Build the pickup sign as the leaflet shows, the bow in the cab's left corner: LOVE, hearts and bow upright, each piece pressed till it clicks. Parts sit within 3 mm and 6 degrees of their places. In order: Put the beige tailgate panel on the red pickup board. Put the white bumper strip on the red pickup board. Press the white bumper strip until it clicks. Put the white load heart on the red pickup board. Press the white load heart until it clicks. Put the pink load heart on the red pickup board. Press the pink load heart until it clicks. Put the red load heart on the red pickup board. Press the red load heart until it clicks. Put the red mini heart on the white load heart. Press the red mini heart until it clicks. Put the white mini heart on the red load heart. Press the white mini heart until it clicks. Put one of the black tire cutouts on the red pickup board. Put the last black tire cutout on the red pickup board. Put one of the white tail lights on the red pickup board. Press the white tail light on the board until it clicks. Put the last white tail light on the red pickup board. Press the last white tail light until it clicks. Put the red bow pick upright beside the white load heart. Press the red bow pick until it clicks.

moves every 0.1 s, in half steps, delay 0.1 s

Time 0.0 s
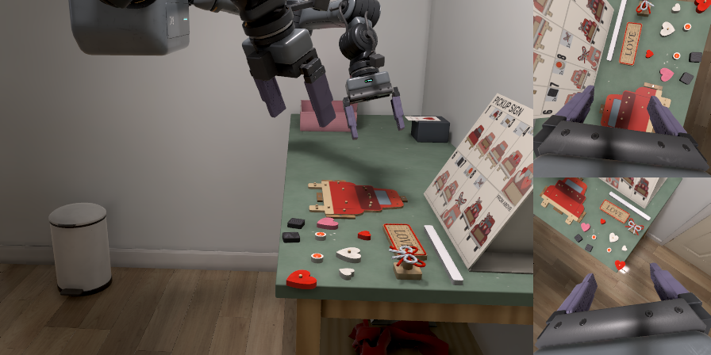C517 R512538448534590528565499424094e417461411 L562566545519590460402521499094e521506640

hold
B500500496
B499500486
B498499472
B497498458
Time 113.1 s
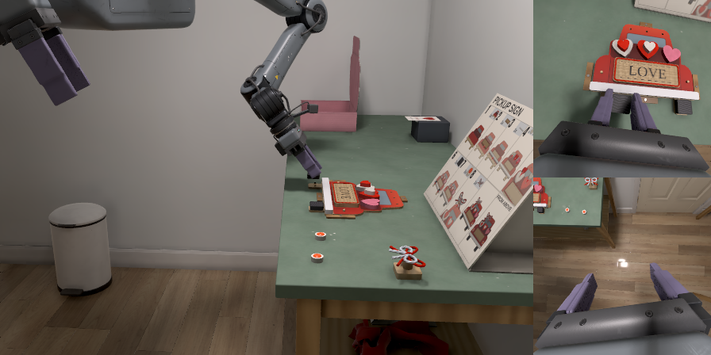C517 R437525420543590506516499401094e337449438 L533601585560580492488500401033e528504645

L506522525
L500512506
L500506498
L500502498
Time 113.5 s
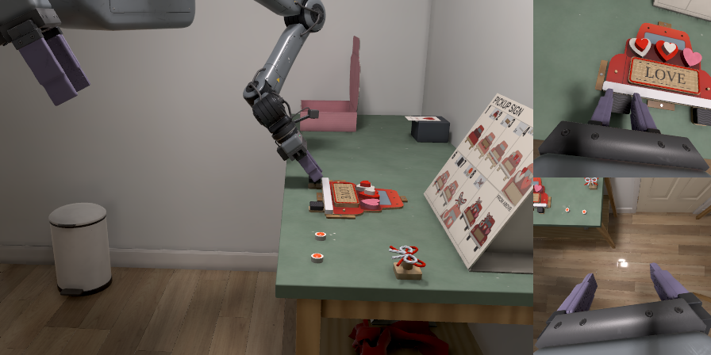C517 R437525420543590506516499401094e337449438 L534605590560580496493500400033e527503647

hold
hold
L502502502
L502506502
L502508502
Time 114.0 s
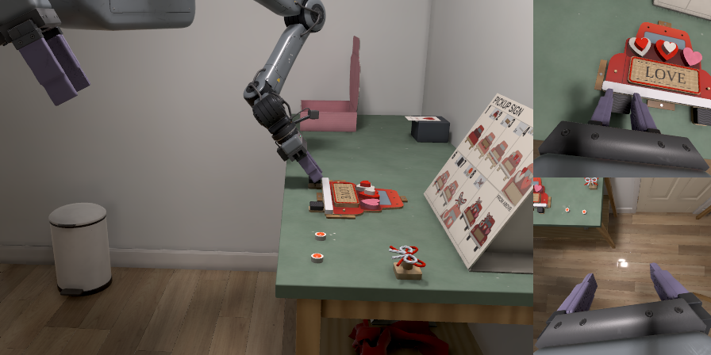C517 R437525420543590506516499401094e337449438 L534606589560580496493500400033e527503647

L500508500
L500506500
L500506500
hold
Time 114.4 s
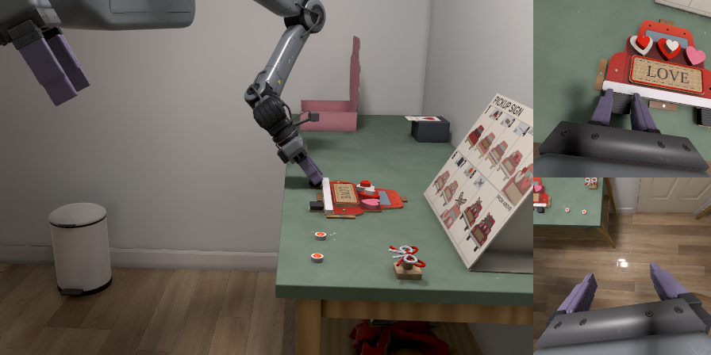C517 R437525420543590506516499401094e337449438 L535607590560580495493500400033e527504647

hold
hold
L500506500
L502512500
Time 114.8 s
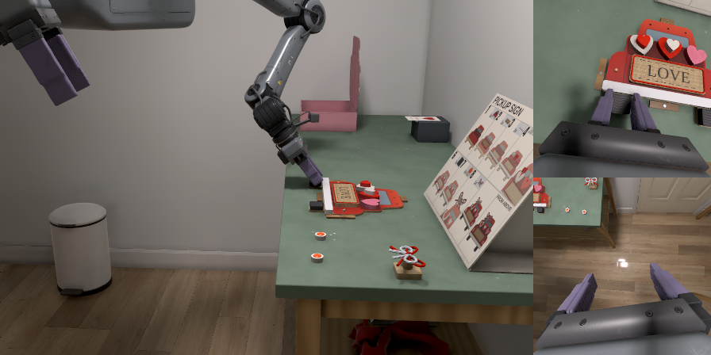C517 R437525420543590506516499401094e337449438 L535608590560580496493500400033e527504646

L502514500
L504518500
L504518500
hold
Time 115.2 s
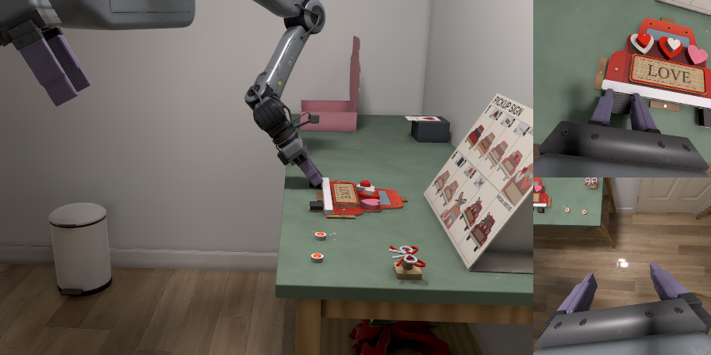C517 R437525420543590506516499401094e337449438 L535608590560580495493499400033e527505646

hold
L502510500
L500504500
L500498500
L500494500
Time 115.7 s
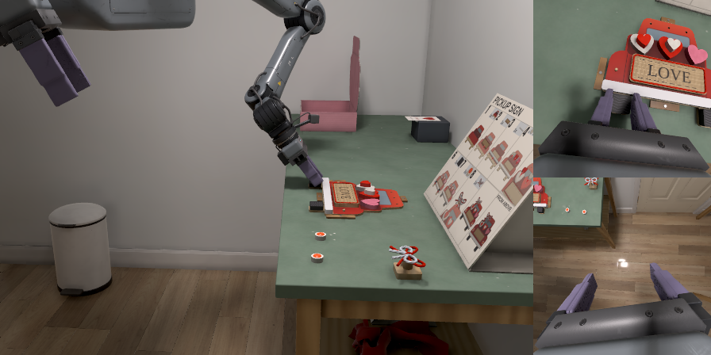C517 R437525420543590506516499401094e337449438 L535608590560580495493499400033e527505646

hold
hold
L502498500500500500500
hold
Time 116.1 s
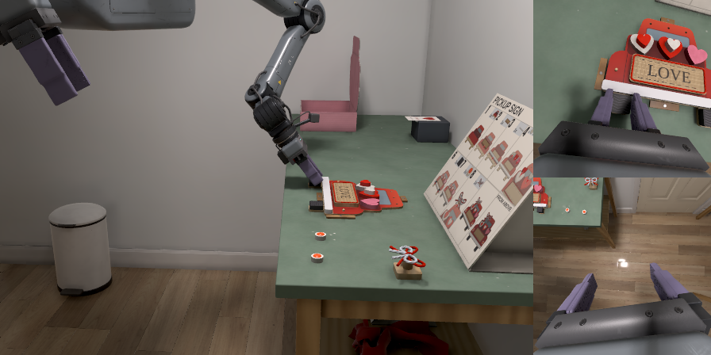C517 R437525420543590506516499401094e337449438 L535608590560580496493500400033e527504647

hold
L500502500
L500506500500500500510
L500504500500500500507
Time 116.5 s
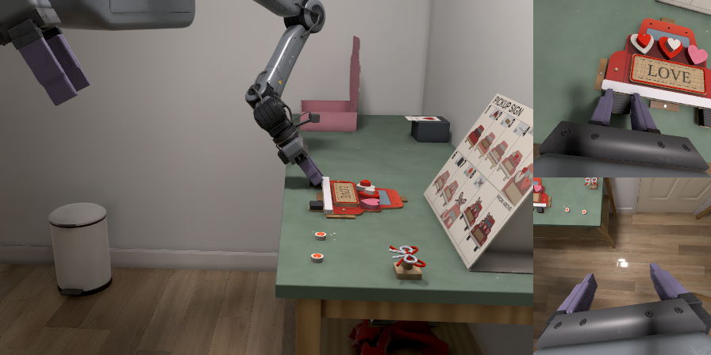C517 R437525420543590506516499401094e337449438 L535608590560580496493500400033e527504647

hold
hold
L500498500
L500488500e506490500
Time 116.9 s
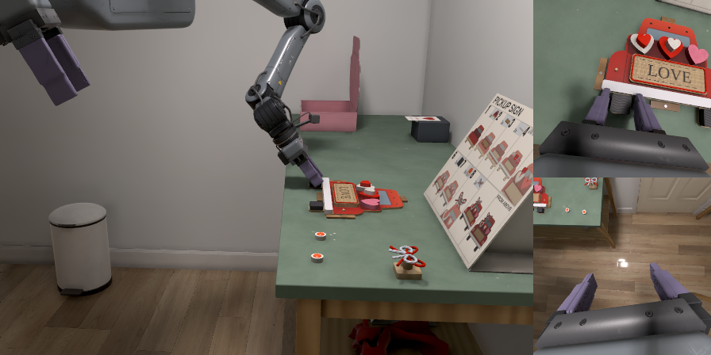C517 R437525420543590506516499401094e337449438 L535608590560580496493500400040e527504647

L500474496
L500464476500504500500
L496464452500508500500
L494476419500514498500
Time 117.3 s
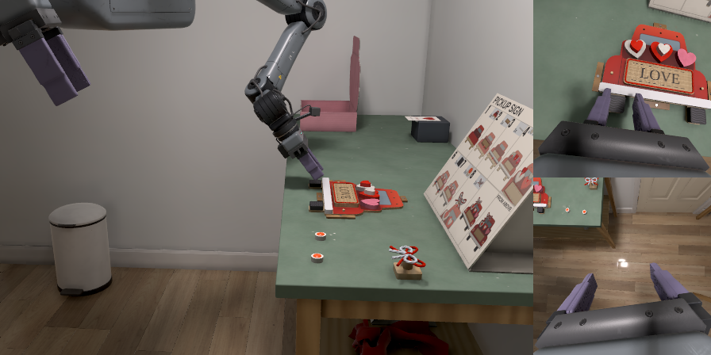C517 R437525420543590506516499401094e337449438 L535602586560580495491500400040e528502647

L494492395498518498497
L495498385498520498500
L493500387500520500500
L491500389500520500500
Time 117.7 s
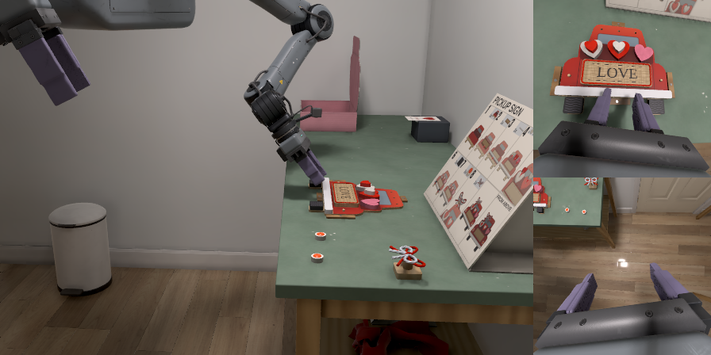C517 R437525420543590506516499401094e337449438 L533600563559579486477500403037e531509636

L491500389500522500500
L491498387498522500500
L493500389498520500500
L491500389498520500500
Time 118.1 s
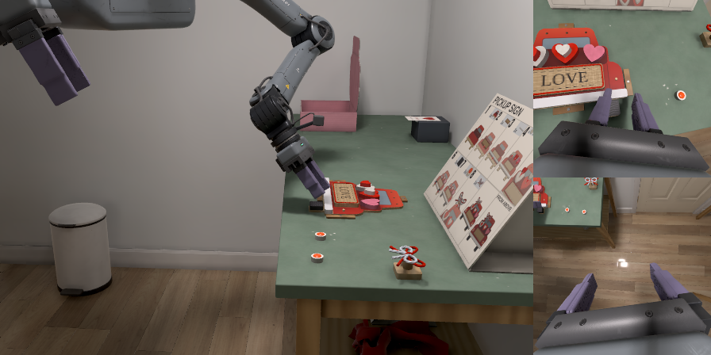C517 R437525420543590506516499401094e337449438 L532600538557579477462500407037e531518626

L491500389500520500497
L493504389500520498500
L492510395498520498500
L494516419498514500500
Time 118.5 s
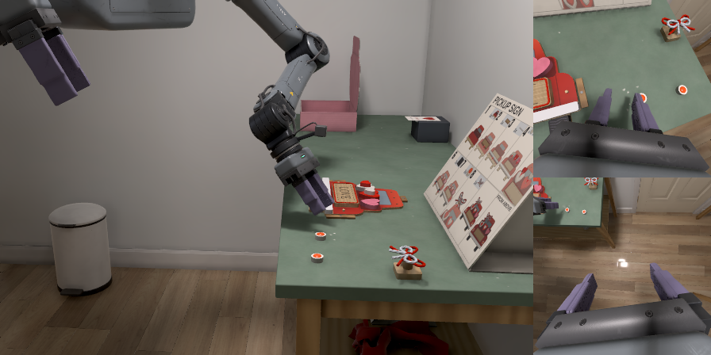C517 R437525420543590506516499401094e337449438 L530601514554578469449501414034e527528614

L496522450500508502500
L496518476
hold
hold
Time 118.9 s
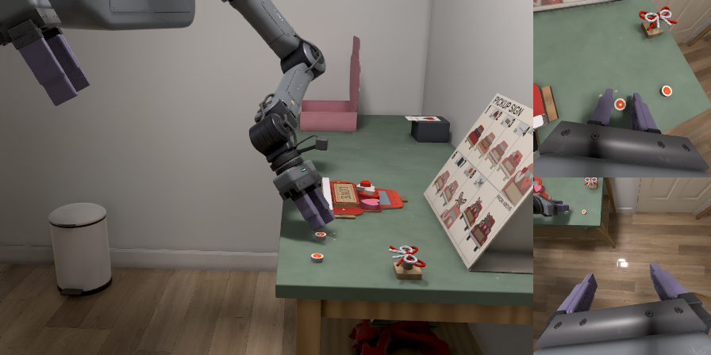C517 R437525420543590506516499401094e337449438 L529605504551579466444500417034e524533606

hold
hold
hold
L500512500498500498500
L500522500
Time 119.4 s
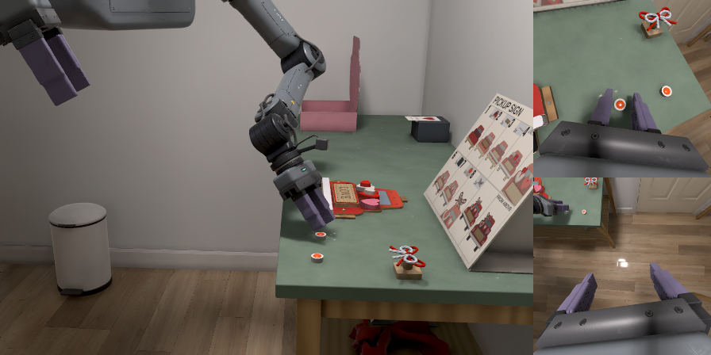C517 R437525420543590506516499401094e337449438 L529604504551578465444500417034e524533606

L500524500
L498520500
L498512500
hold
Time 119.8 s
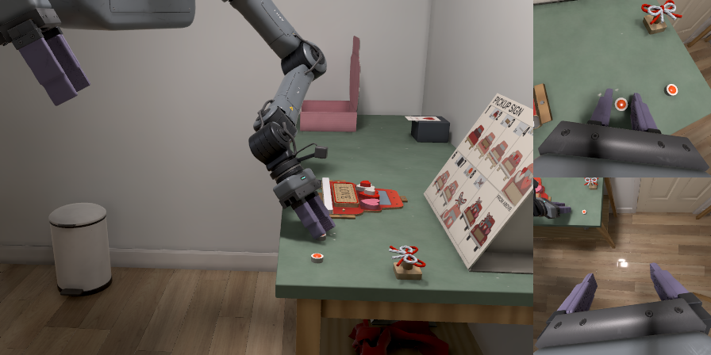C517 R437525420543590506516499401094e337449438 L529609504552578465444500417034e524533604

hold
L500500500500500500477
hold
hold
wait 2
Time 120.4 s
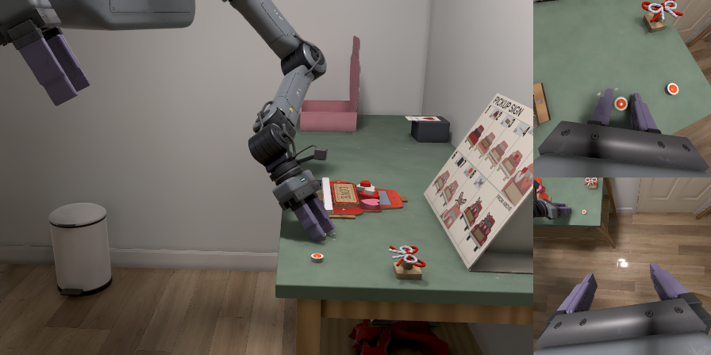C517 R437525420543590506516499401094e337449438 L529610504552578465444500417027e524533603

hold
hold
hold
L500486500
L502470502
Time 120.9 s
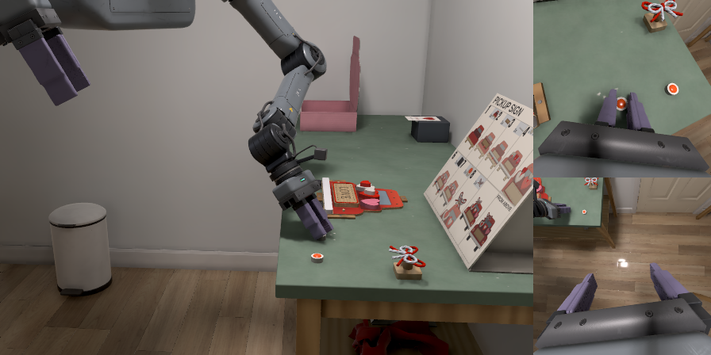C517 R437525420543590506516499401094e337449438 L529609504552578465444500417022e524533603

L507460515
L516458531
L528468554
L538482575e506470579
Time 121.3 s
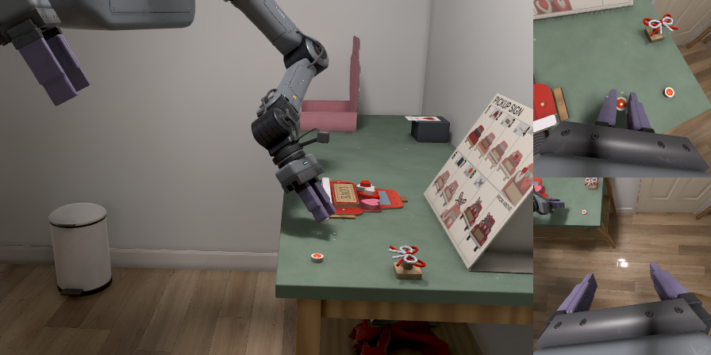C517 R437525419543590506516499401094e337449438 L531602507552578465444500417022e526531609

L541492587
L543500590
L544506586
L540514579
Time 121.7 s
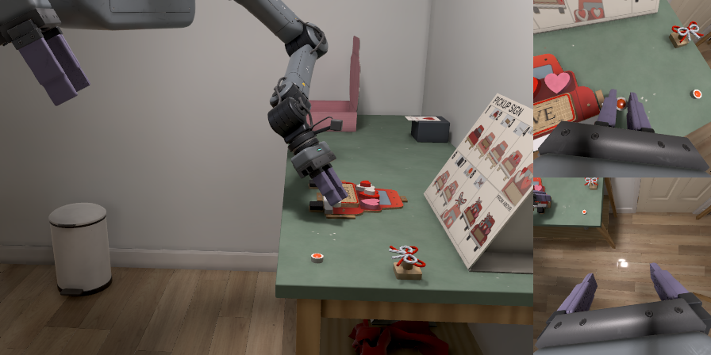C517 R437525420543590506516499401094e337449438 L541599528552578465444500417022e527522627

L529522560
L519526538
L509520517
L502512506
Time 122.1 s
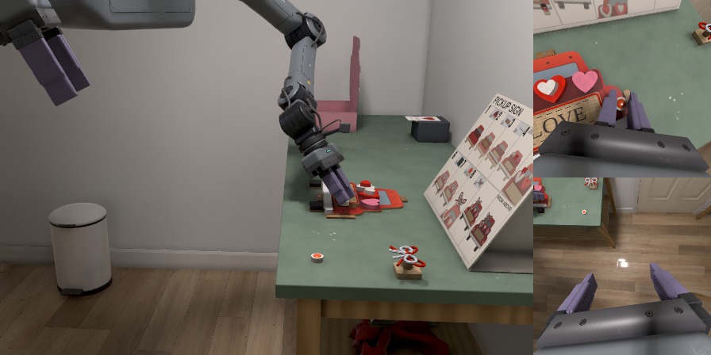C517 R437525420543590506516499401094e337449438 L546604539552578465444500417022e527516636

hold
hold
hold
L500504500
L500508500
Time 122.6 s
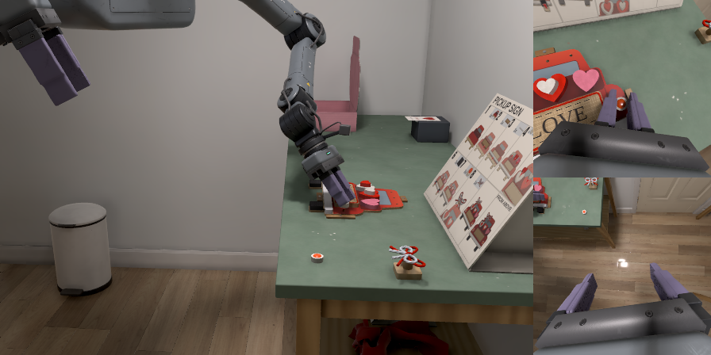C517 R437525420543590506516499401094e337449438 L546605540552578465444500417022e527516636

L500510502
L500508502
L500506500
L500504500
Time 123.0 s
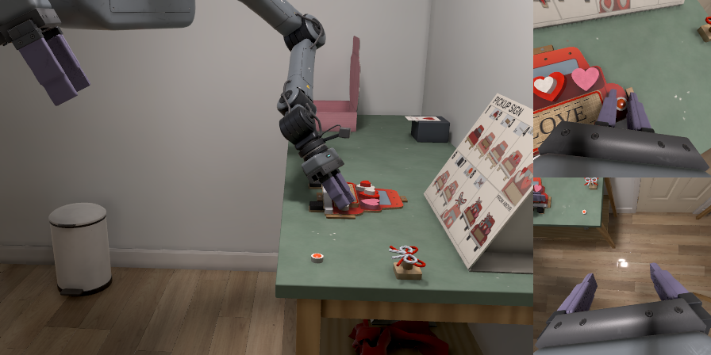C517 R437525420543590506516499401094e337449438 L546607540552578465444500417022e526517636

hold
hold
L500502500
L500504500502500500510
L500502500500500500507
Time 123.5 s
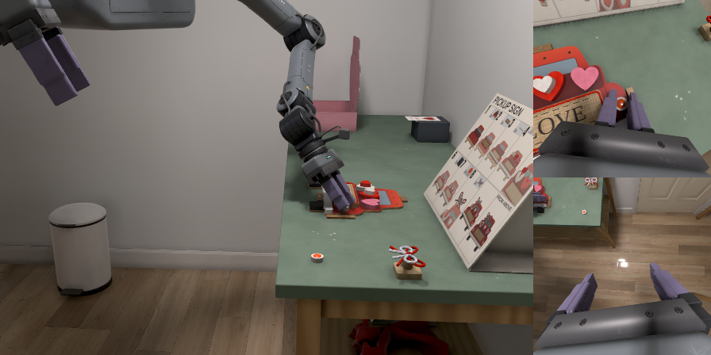C517 R437525420543590506516499401094e337449438 L546608540552578465444500417022e526517635

hold
hold
L500498500
L500488498
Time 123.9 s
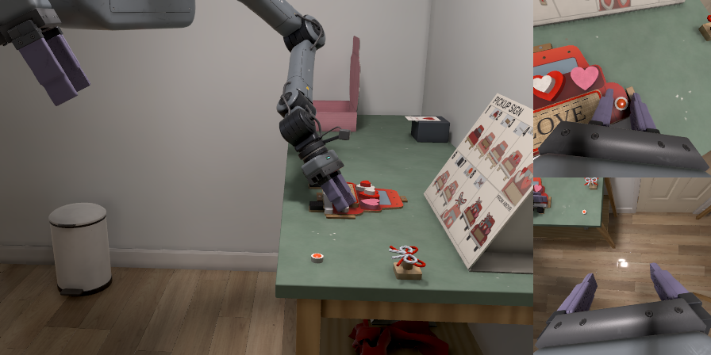C517 R437525420543590506516499401094e337449438 L546608540552578465444500417032e526518635

L500478498
L502484500
hold
hold
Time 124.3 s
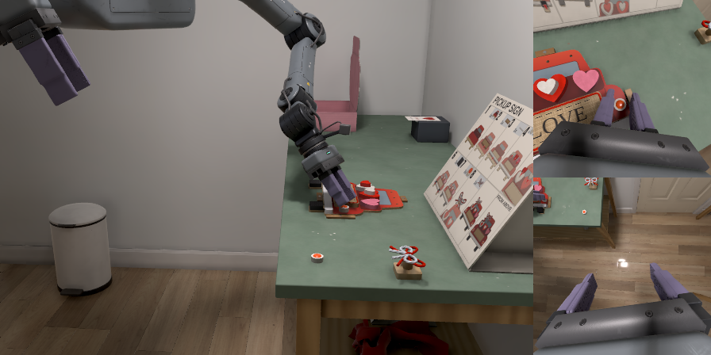C517 R437525420543590506516499401094e337449438 L547605540552578465444500417029e527516636

L498500500500500500487
hold
hold
hold
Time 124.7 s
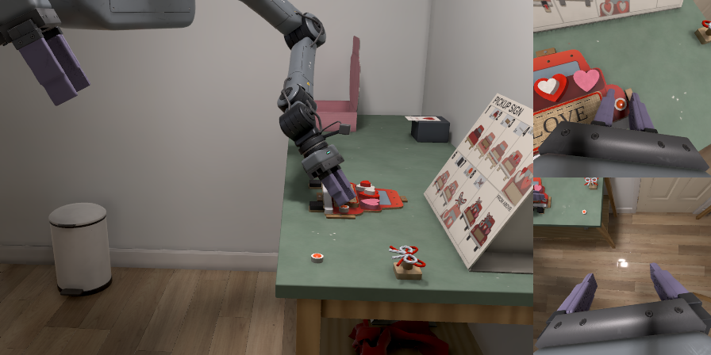C517 R437525420543590506516499401094e337449438 L546605540552578465444500417020e527516636

L500502498
L502512498
L502520498
L502522500
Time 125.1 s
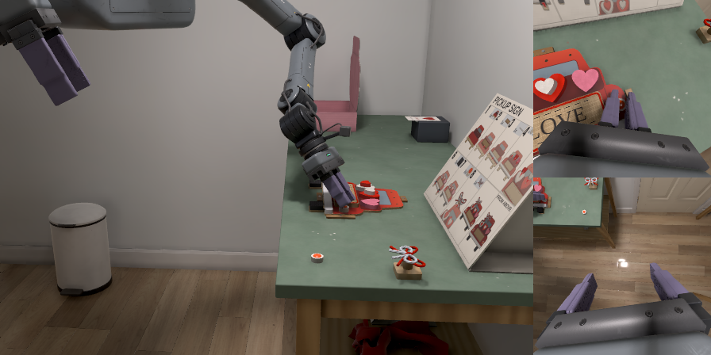C517 R437525420543590506516499401094e337449438 L547606539552578465444500417016e526517636

L502524500
hold
L500520500
L500508500
L498496502502500502512
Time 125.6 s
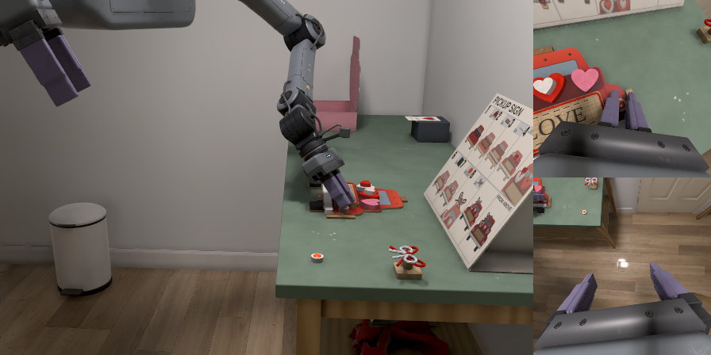C517 R438525420543590506516499401094e337449438 L547607539553577464445500417016e526517635

L498492502
hold
hold
hold
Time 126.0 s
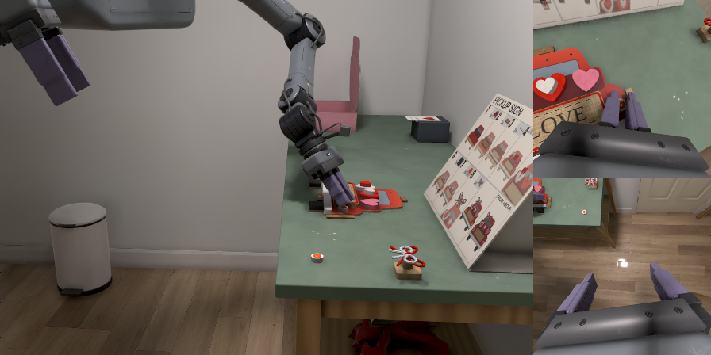C517 R437525420543590506516499401094e337449438 L546606540552578465445500417016e526517636

hold
L500502500
L500510500
L500516500
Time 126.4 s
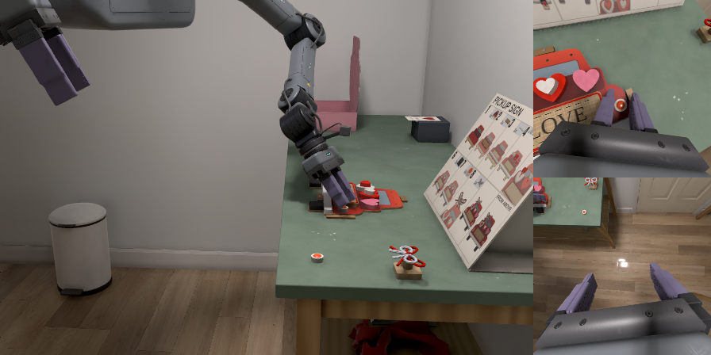C517 R437525420543590506516499401094e337449438 L546606540552578465445500417028e526517636

L500512500
hold
hold
L498500500500500500483
hold
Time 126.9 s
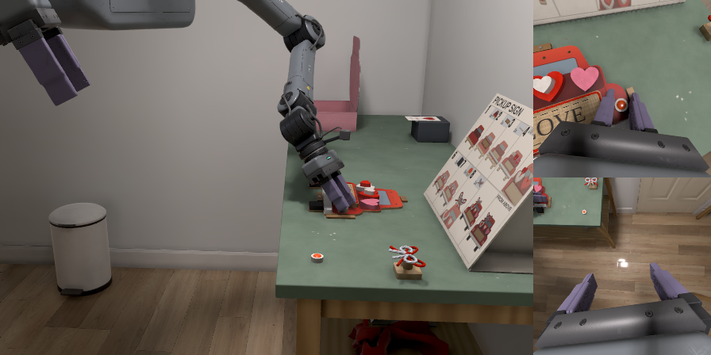C517 R437525420543590506516499401094e337449438 L547608540552578465445500417028e526518635

hold
hold
hold
hold
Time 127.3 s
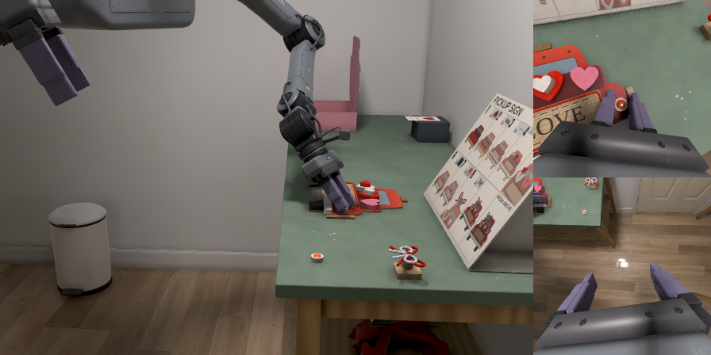C517 R437525420543590506516499401094e337449438 L546608540552578465444500417023e526518635

L502500500500500500490
L502498500500500500490
L502496500
L500496500
hold
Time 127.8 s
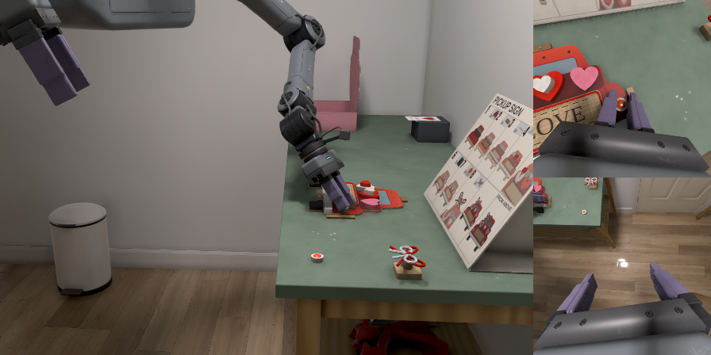C517 R437525420543590506516499401094e337449438 L546608540552578465445500417022e526518635

hold
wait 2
L500502500
L500504500500500500510
L500504500500500500507
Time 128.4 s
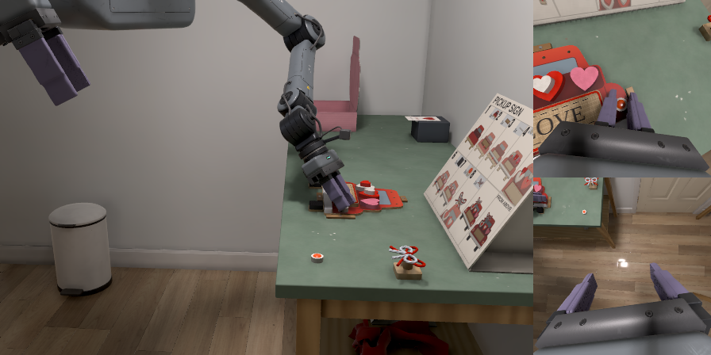C517 R437525420543590506516499401094e337449438 L546608540552578465445500417022e526518635

hold
hold
L500498500
L500486500
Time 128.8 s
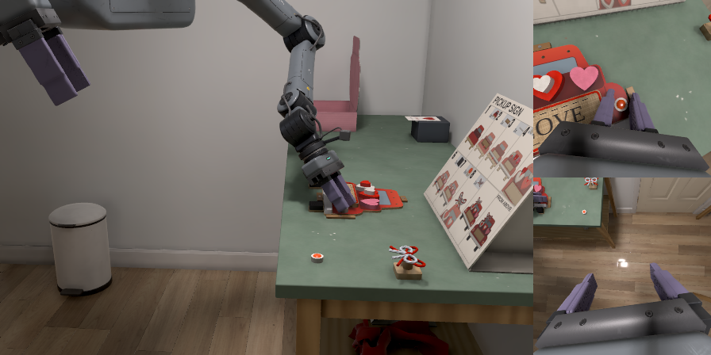C517 R437525420543590506516499401094e337449438 L546608540552578465445500417029e526518635

L500472496
L493464481500502500500
L487464461500506500500
L475476434500508500500
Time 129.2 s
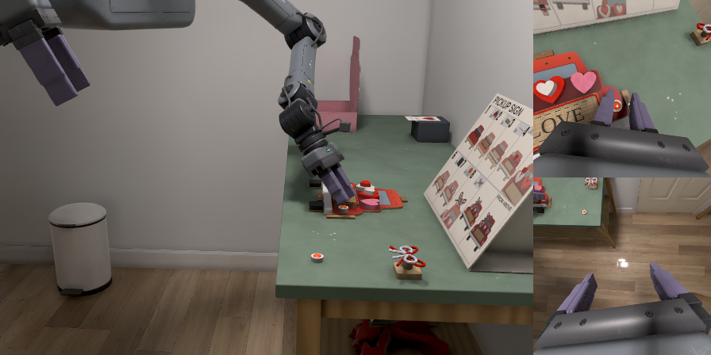C517 R437525420543590506516499401094e337449438 L545602537551578464444500417029e527516636

L469490411500510500503
L466498401500512500500
L465500403500514500500
L465500405500512500500
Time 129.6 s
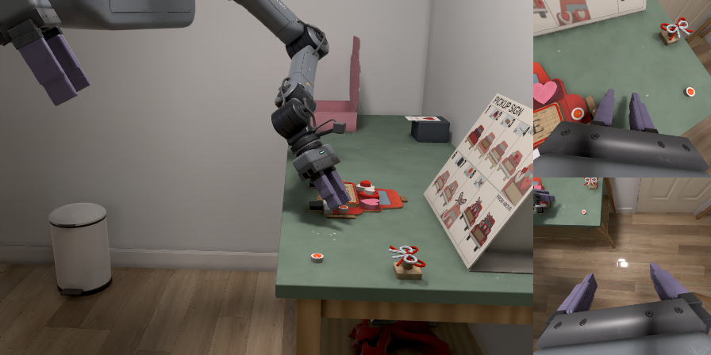C517 R437525419543590506516499401094e337449438 L539600517548578460437500422029e527523625

L465500405500512500500
L465500403500514500500
L465500403500512500500
L465504407500512500500
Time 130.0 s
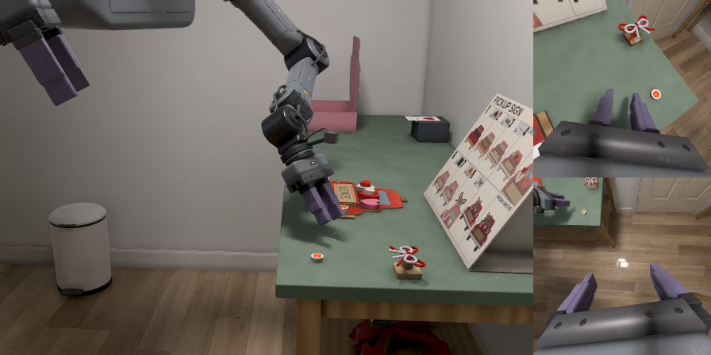C517 R437525420543590506516499401094e337449438 L531600496544578456430500429032e526531608

L467510413500510500503
L477520434500508500500
L485524457
L493514481
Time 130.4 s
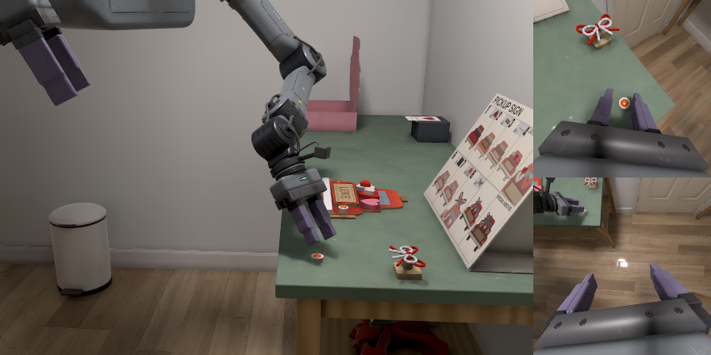C517 R437525419543590506516499401094e337449438 L525603479541578453425500434035e522535591

L496504496
hold
hold
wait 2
L500512500
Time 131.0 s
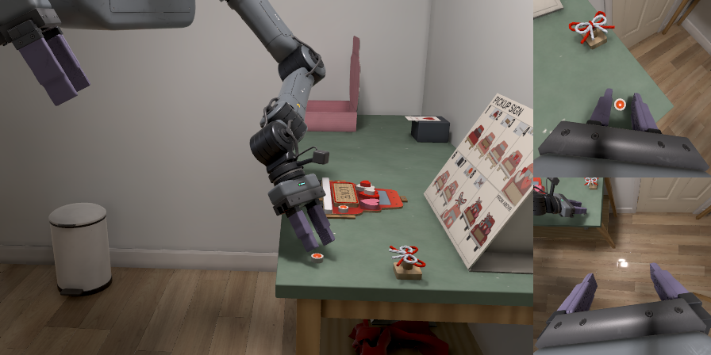C517 R437525420543590506516499401094e337449438 L525604478541578453425500434035e522535588

L500522500
L500524500
L500520500e492504497
L500512500498502500500e494504500
